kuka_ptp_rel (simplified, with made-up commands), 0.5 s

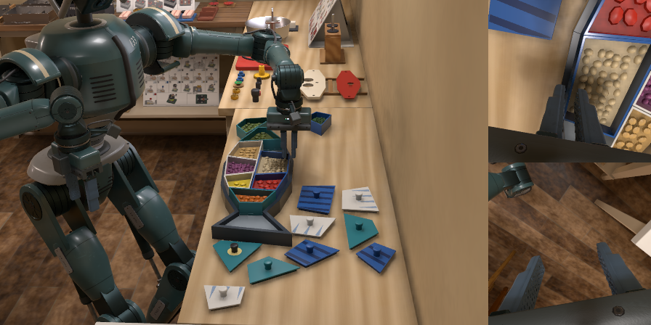R joints 82 83 -70 132 -82 100 -29, 314 -320 181, 0 0 -100, 98 -18 0, 61. L joints 73 51 -76 102 -99 93 -12, 460 242 84, -1 -1 -100, -88 -48 1, 12. Torso joints 362. Base. Camera 1282 -1077 847, -53 72 -45, 82 57 -4

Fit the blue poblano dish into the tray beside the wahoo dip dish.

R: PTP_REL {A1 -0.03, A2 0.09, A3 -0.02, A4 -0.04, A5 -0.02, A6 -0.07, A7 -0.12}
L: PTP_REL {A1 -2.55, A2 16.59, A3 2.01, A4 0.83, A5 1.99, A6 -2.87, A7 -21.86}
